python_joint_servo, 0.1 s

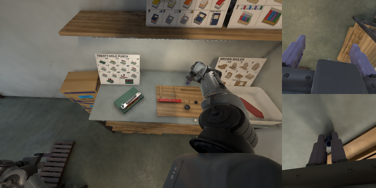R joints 35 73 -117 22 -15 52 -9, 155 -864 25, 0 0 -100, -100 -8 0, 14. L joints 34 6 -3 74 21 -110 15, 603 304 151, 0 0 -100, 58 -82 0, 94. Torso joints 572. Base. Camera 199 -56 811, 30 -44 -85, -82 -57 0
right.servo_j([0.619, 1.267, -2.046, 0.384, -0.262, 0.916, -0.150])
right.gripper.move(0.014)
left.servo_j([0.600, 0.108, -0.060, 1.294, 0.368, -1.913, 0.254])
left.gripper.move(0.094)
torso.move(0.572)
base.move(0.000, 0.000, 0.000)

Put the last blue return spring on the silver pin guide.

right.servo_j([0.895, 1.386, -2.153, 0.570, -0.474, 0.818, -0.331])
right.gripper.move(0.000)
left.servo_j([0.600, 0.109, -0.060, 1.295, 0.367, -1.913, 0.253])
